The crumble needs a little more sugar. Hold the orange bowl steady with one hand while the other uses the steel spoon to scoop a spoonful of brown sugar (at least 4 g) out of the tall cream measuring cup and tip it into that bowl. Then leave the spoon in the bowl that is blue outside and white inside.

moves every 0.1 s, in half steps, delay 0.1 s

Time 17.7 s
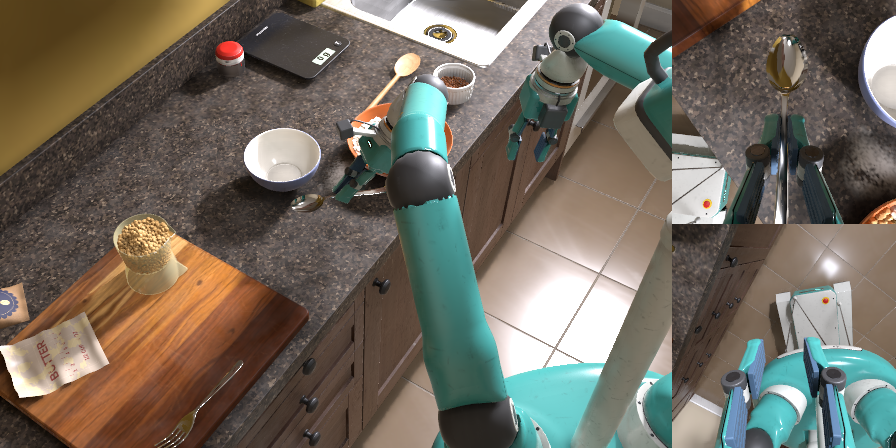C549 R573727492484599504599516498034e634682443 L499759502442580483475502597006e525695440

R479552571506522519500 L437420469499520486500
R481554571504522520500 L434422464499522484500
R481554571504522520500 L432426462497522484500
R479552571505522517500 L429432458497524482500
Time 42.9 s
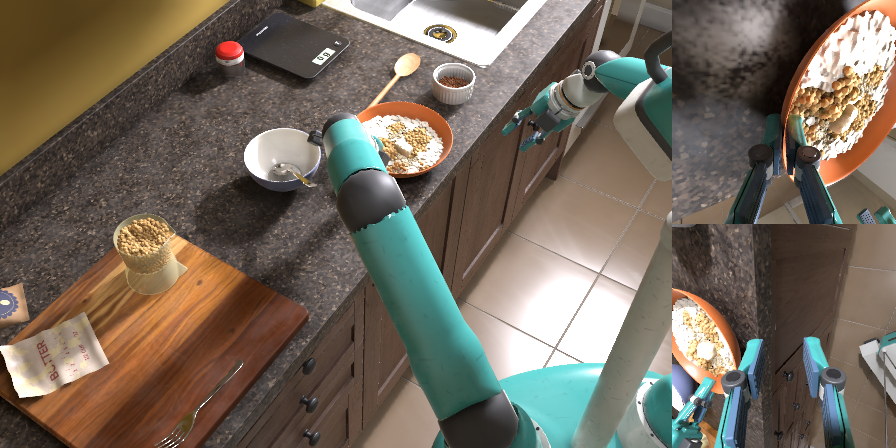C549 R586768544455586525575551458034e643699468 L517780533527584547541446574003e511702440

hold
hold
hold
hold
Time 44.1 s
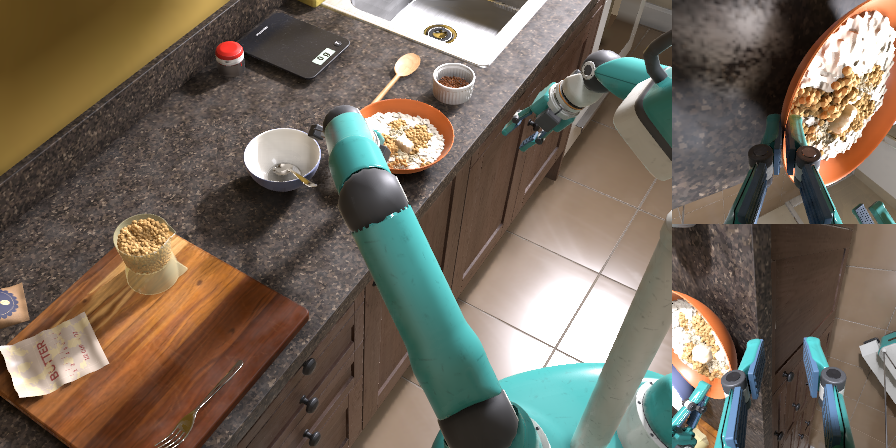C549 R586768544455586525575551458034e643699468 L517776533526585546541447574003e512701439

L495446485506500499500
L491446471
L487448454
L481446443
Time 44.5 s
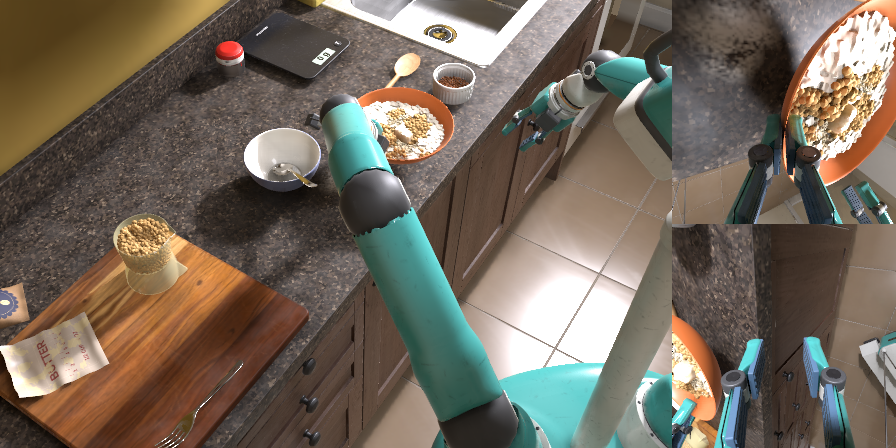C549 R586768544455586525575551458034e643699468 L515764527526584547541446573003e512694431

L477446431502500498500
L473448422
L472448418
L472450416
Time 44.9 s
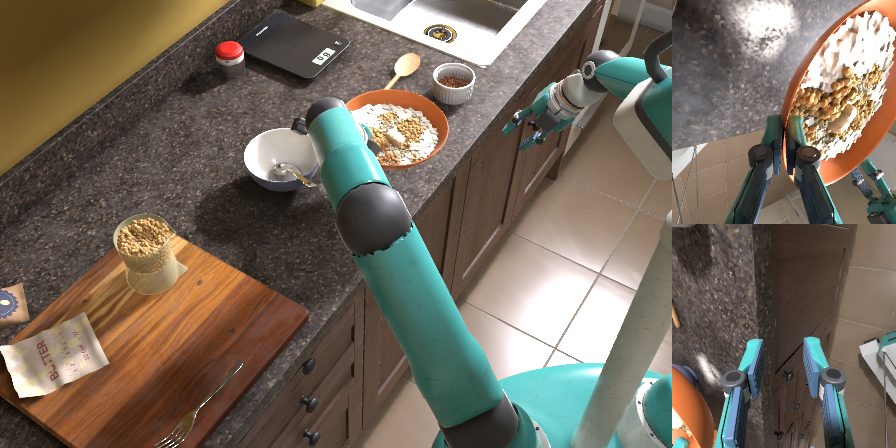C549 R586768544455586525575551458034e643699468 L510756514526584547541446573003e511688420

L468456416
L462464418
L456474419
L450482420
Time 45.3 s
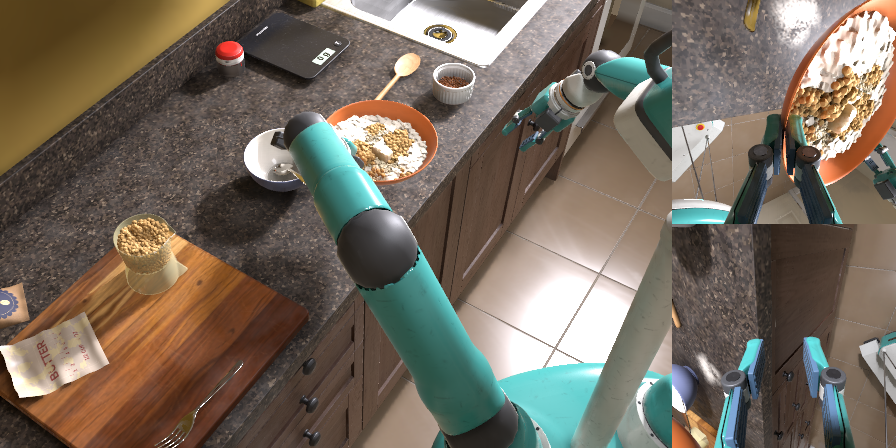C549 R586768544455586525575551458034e643699468 L502747494527584547541446573003e512682401

L446488419
L442492419
L442496419
L440496422
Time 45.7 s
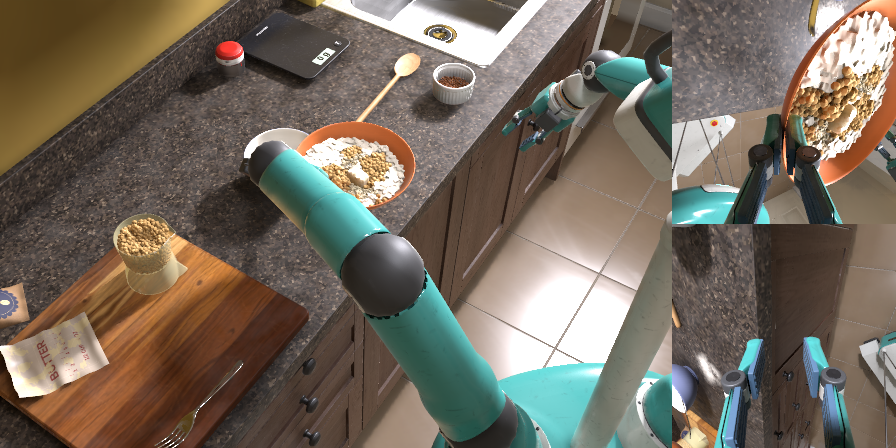C549 R586768544455586525575551458034e643699468 L492746479527584547541446573003e513680393

L442496421
L442496419
L440496420
L438498422
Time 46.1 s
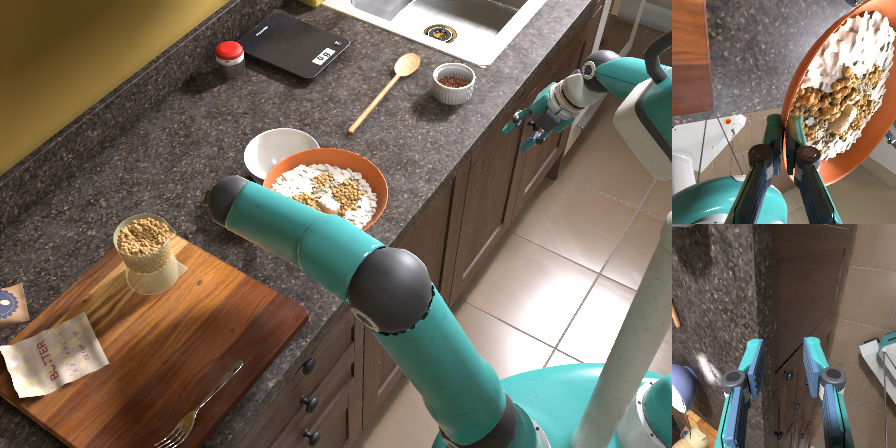C549 R586768544455586525575551458034e643699468 L478746460527584547541445573003e515679387

L439504424
L438510428
L434518433
L433524435
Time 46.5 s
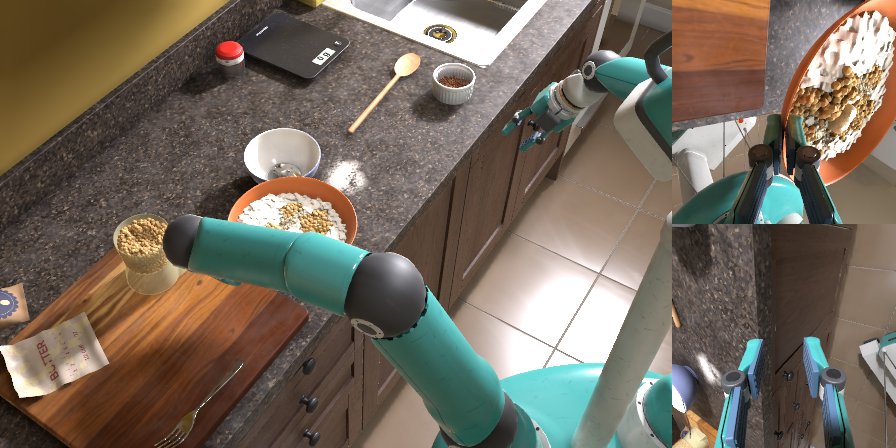C549 R586768544455586525575551458034e643699468 L464749445527584547541446573003e511681387

L432532440
L430536442
L430538442
L430538444
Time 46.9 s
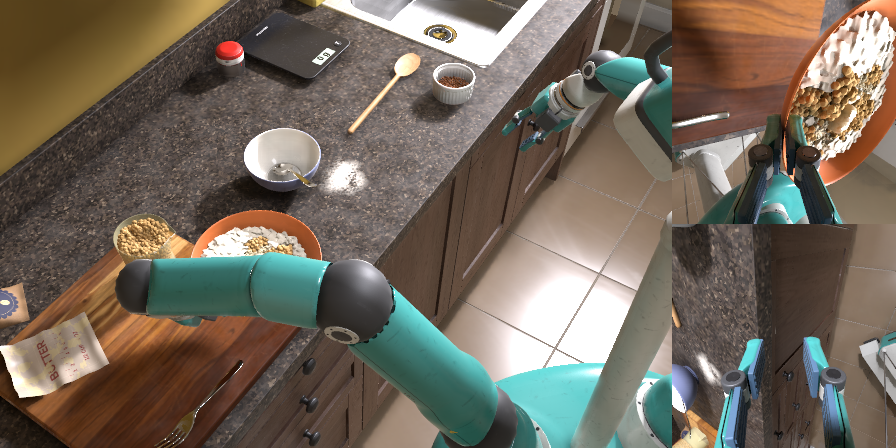C549 R586768544455586525575551458034e643699468 L452756434527584547541446573003e504685388

L433538448
L436540453
L446540461
L456538474
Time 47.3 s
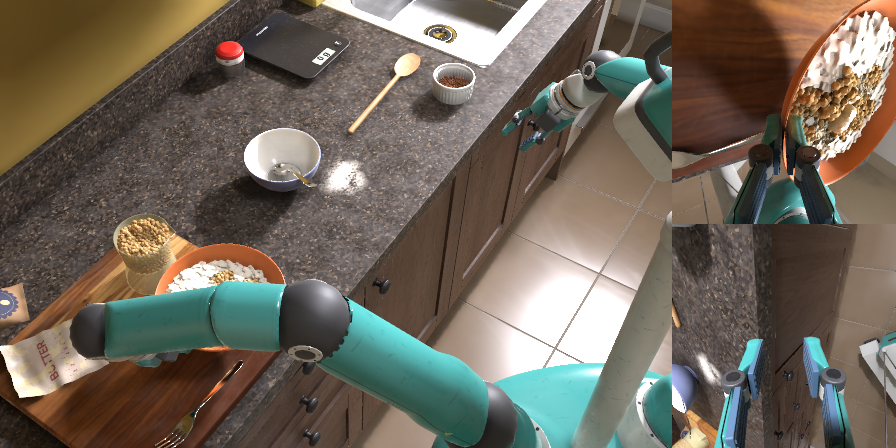C549 R586768544455586525575551458034e643699468 L438764424527584547541446573003e492694387

L471534485
L480528494
L492520500
L498512500
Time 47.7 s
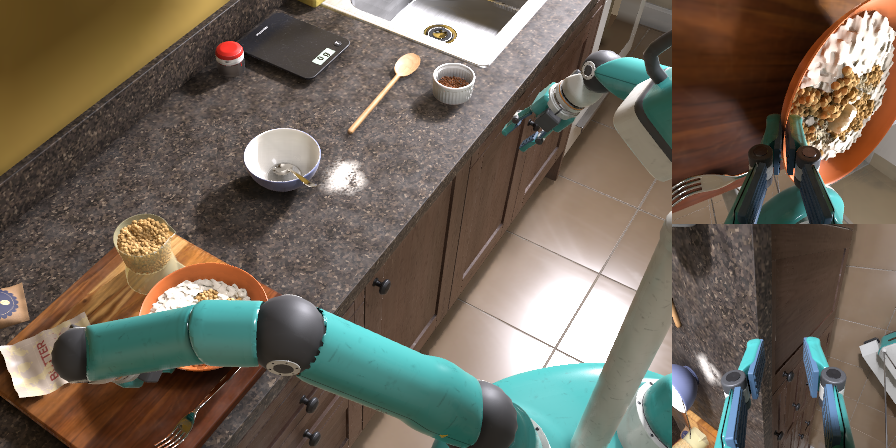C549 R586768544455586525575551458034e643699468 L432772421527584547541446573003e485701387

L500506500
L500502500
hold
hold
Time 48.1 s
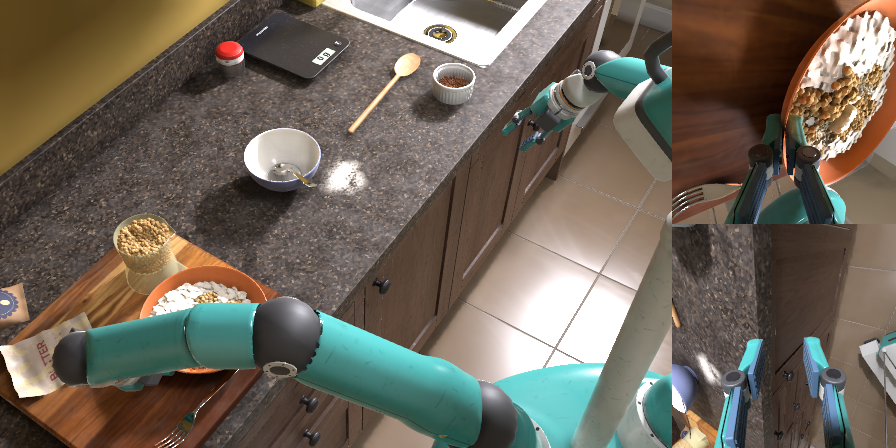C549 R586768544455586525575551458034e643699468 L432774421527584547541446573003e484702387

hold
hold
hold
hold
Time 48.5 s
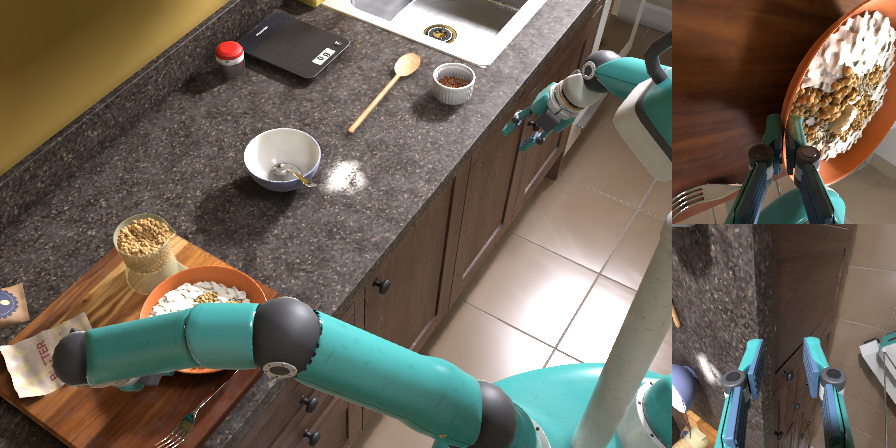C549 R586768544455586525575551458034e643699468 L432774421527584547541446573003e484702387

hold
hold
hold
hold
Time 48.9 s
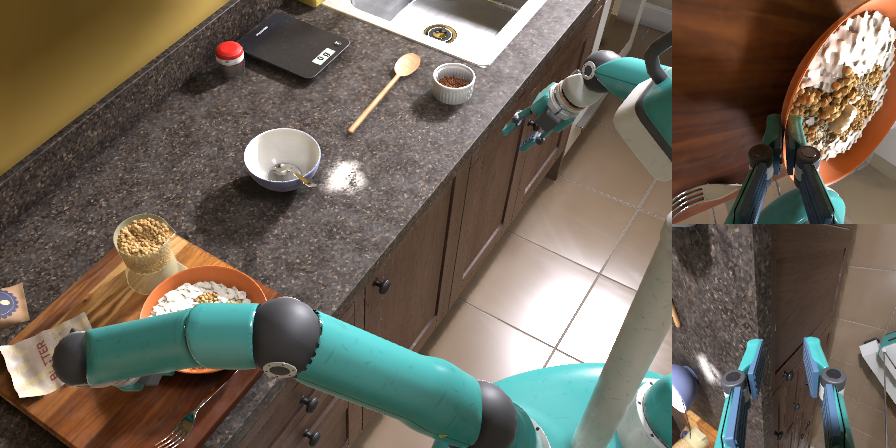C549 R586768544455586525575551458034e643699468 L432774421527584547541446573003e484702387

hold
hold
hold
hold
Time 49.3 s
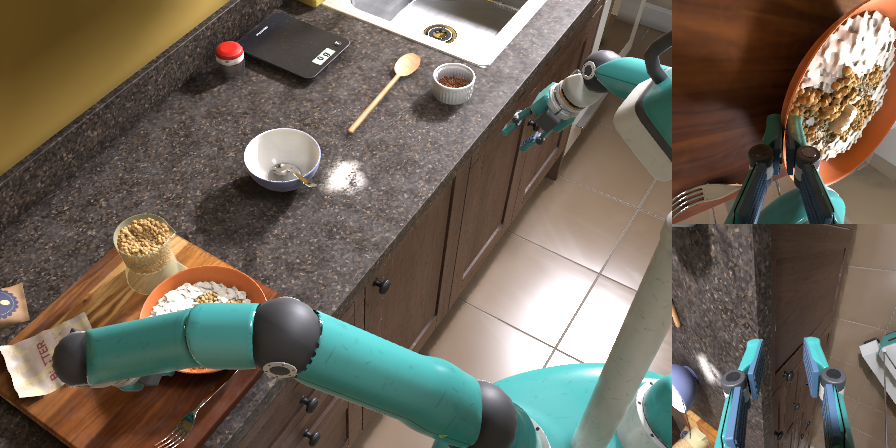C549 R586768544455586525575551458034e643699468 L432774421527584547541446573003e484702387

hold
hold
hold
hold
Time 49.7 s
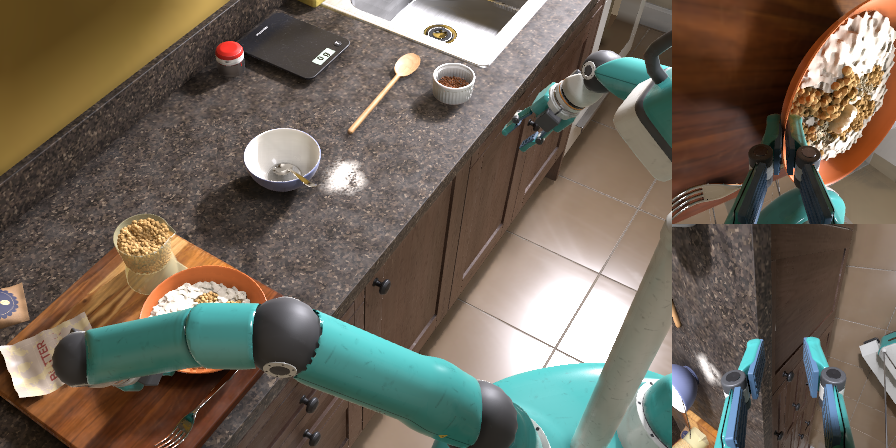C549 R586768544455586525575551458034e643699468 L432774421527584547541446573003e484702387

hold
hold
hold
hold
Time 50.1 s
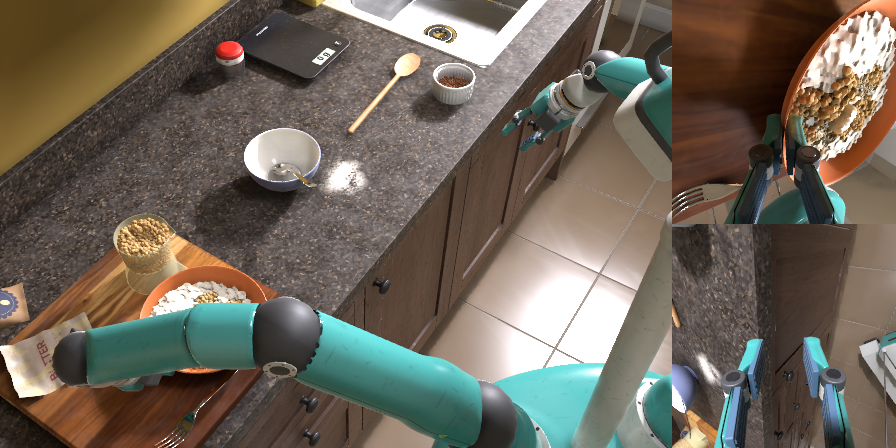C549 R586768544455586525575551458034e643699468 L432774421527584547541446573003e484702387

hold
hold
hold
hold
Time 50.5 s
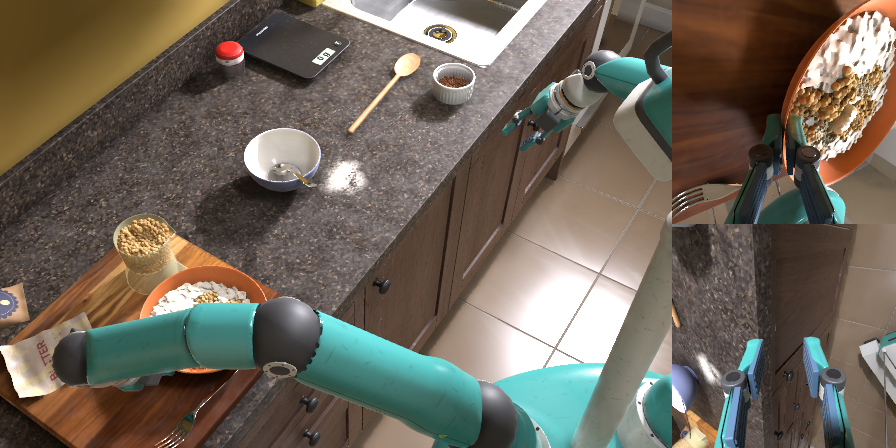C549 R586768544455586525575551458034e643699468 L432774421527584547541446573003e484702387

hold
hold
L502498500500500500528
hold
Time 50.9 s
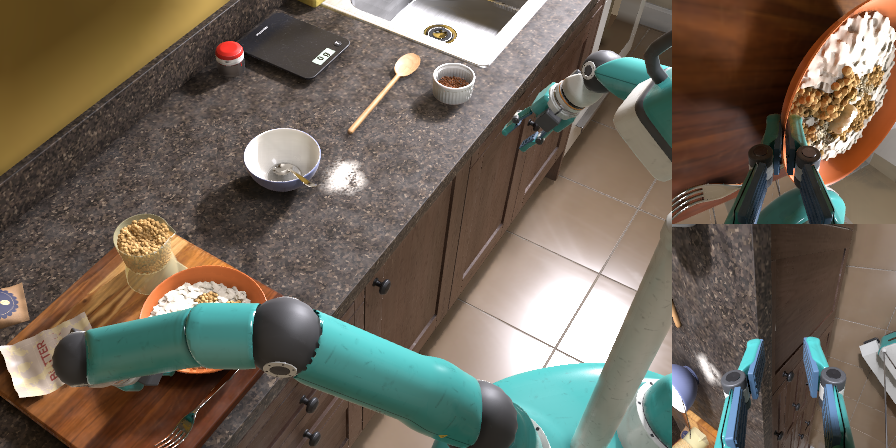C549 R586768544455586525575551458034e643699468 L432774421527584547541446573003e484702387

L502498500502500500500
L500498498
hold
hold
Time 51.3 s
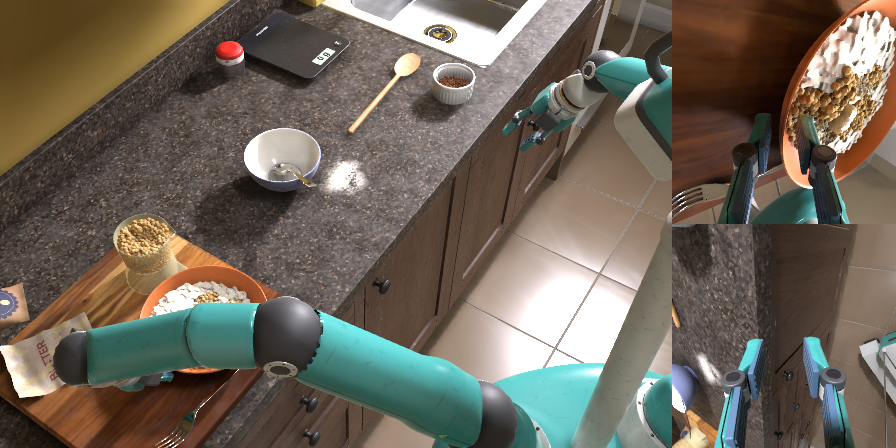C549 R586768544455586525575551458034e643699468 L432774421527584547541446573029e484702387

hold
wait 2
L499492496
L497486493
L493476487
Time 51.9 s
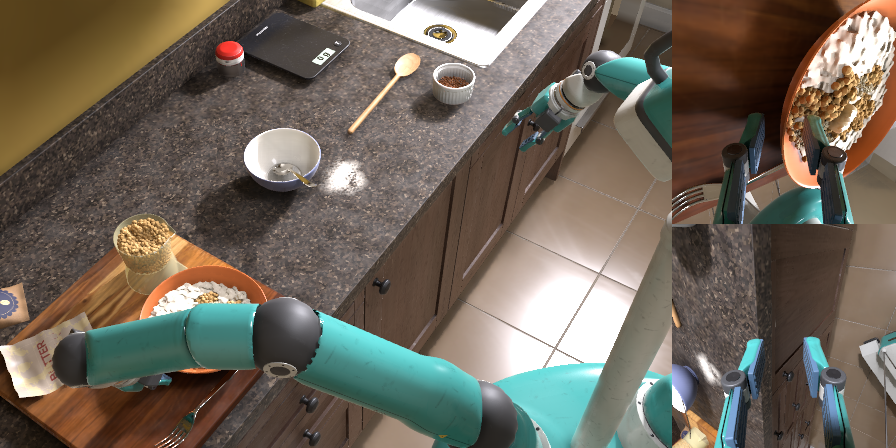C549 R586768544455586525575551458034e643699468 L431774421527584547541445573034e484702387

L491468483
L492458479
L496450476
L504440477
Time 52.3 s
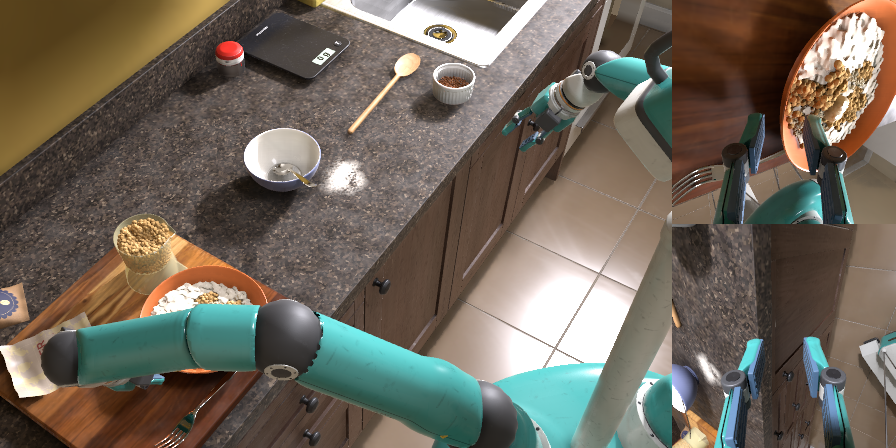C549 R586768544455586525575551458034e643699468 L430768418527584547541446573034e484702386

L512434477
L518432478
L519436480
L515450485
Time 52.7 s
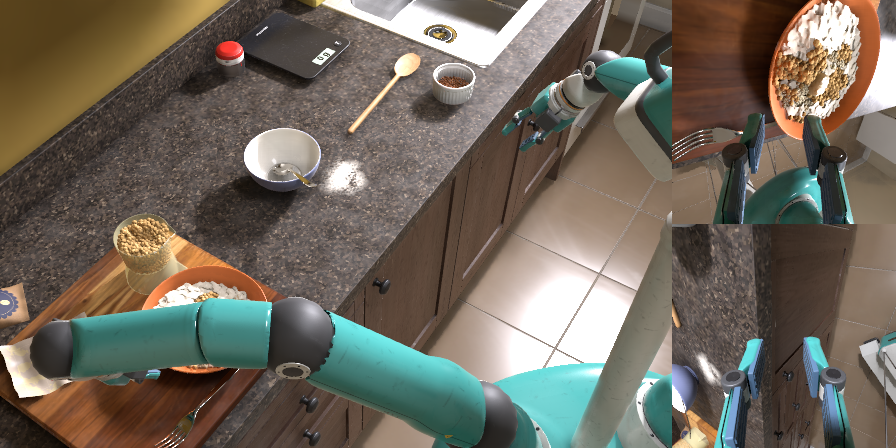C549 R586768544455586525575551458034e643699468 L432753413526584547541446573034e489696384

L510468490
L505482495
hold
hold
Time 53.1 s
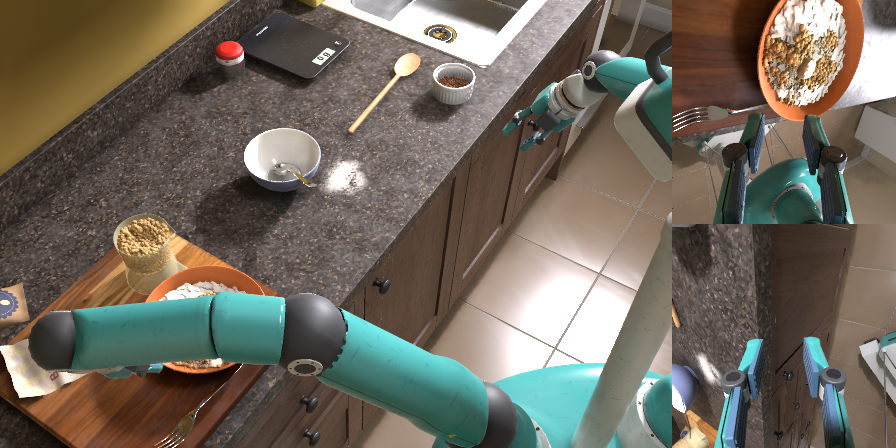C549 R586768544455586525575551458034e643699468 L434747411527584547541446573034e491695383

hold
hold
L500498500
hold
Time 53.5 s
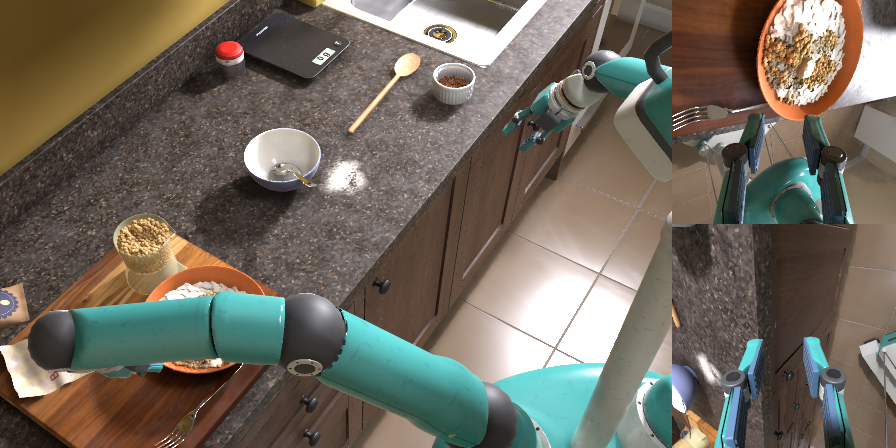C549 R586768544455586525575551458034e643699468 L434747411527584547541446573034e491695383

hold
hold
hold
hold
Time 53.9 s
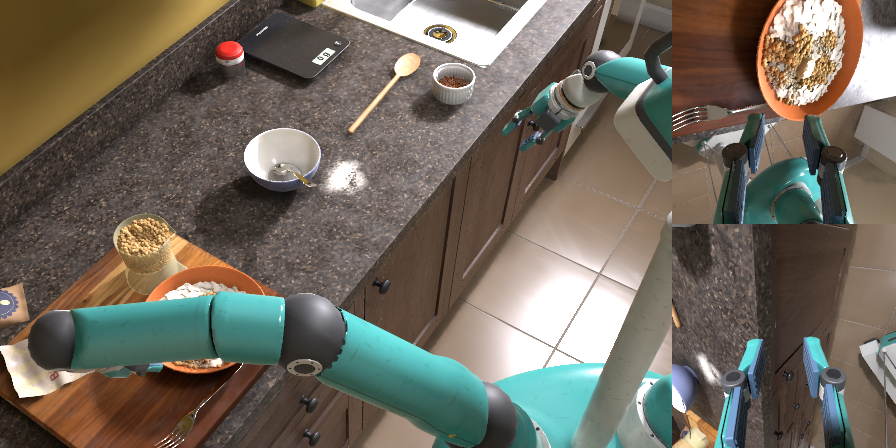C549 R586768544455586525575551458034e643699468 L434747411527584547541446573034e491695383

done
